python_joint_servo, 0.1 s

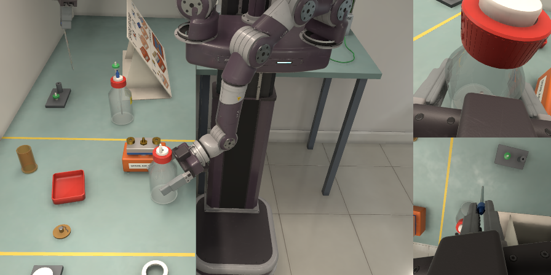R joints 103 17 19 98 9 38 -45, -14 -604 349, 6 -16 -99, -90 -43 2, 10. L joints -51 80 28 64 -11 -60 2, 386 -283 71, 43 -82 -38, -88 -47 0, 84. Torso joints 910. Base. Camera 1201 -173 888, -78 2 -63, -1 100 4
right.servo_j([1.798, 0.294, 0.339, 1.706, 0.150, 0.663, -0.789])
right.gripper.move(0.010)
left.servo_j([-0.897, 1.389, 0.496, 1.122, -0.197, -1.053, 0.034])
left.gripper.move(0.084)
torso.move(0.910)
base.move(0.000, 0.000, 0.000)

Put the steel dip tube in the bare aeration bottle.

right.servo_j([1.716, 0.158, 0.362, 1.842, 0.154, 0.655, -0.807])
right.gripper.move(0.000)
left.servo_j([-0.897, 1.387, 0.497, 1.124, -0.197, -1.053, 0.034])
left.gripper.move(0.074)
